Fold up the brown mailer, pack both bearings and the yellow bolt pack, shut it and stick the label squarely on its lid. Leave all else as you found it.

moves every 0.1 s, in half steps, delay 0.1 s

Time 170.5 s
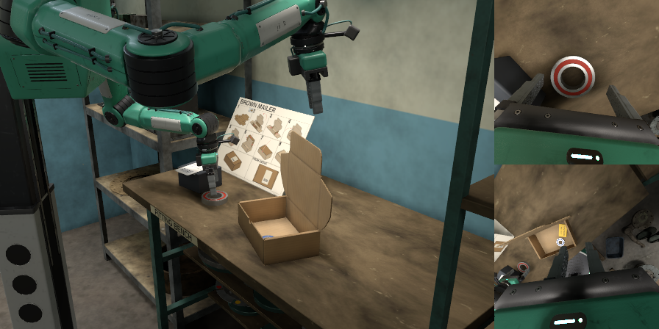C520 R539559501516598509508508401031e469525427 L473653615511599501504500400110e385597660

L494514505
L489530509
L488536508
L494536502
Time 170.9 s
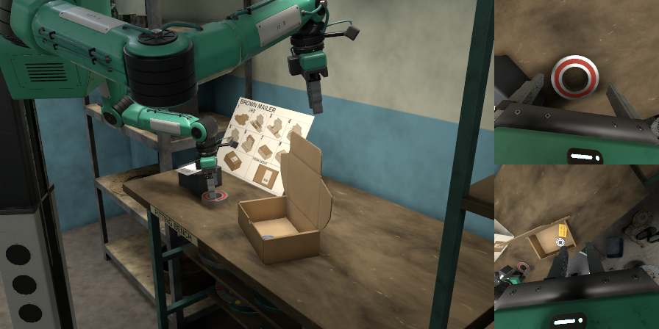C520 R539559501516598509508508401031e469525427 L471660616511599501504500400110e384597660

L497528500
L498518501
hold
hold
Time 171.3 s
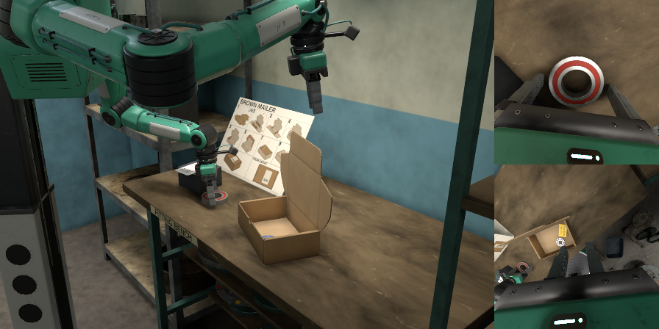C520 R539559501516598509508508401031e469525427 L471663616511599501504500400110e384597659

L497498500500500500460
L497498500500500500460
L498498501500500500460
L498500501500500500460
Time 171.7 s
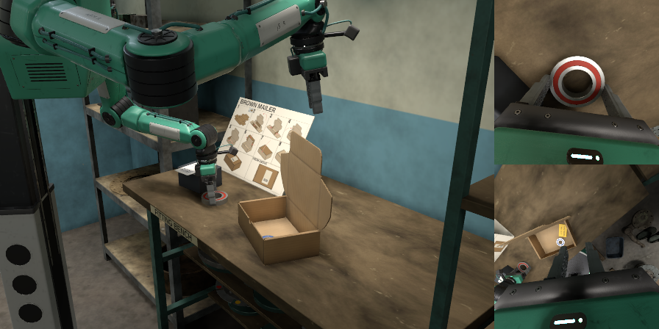C520 R539559501516598509508508401031e469525427 L471663616511599501504500400087e384597659

L498496501500500500490
L498480501500500500490
L500458500499500498490
L499440498
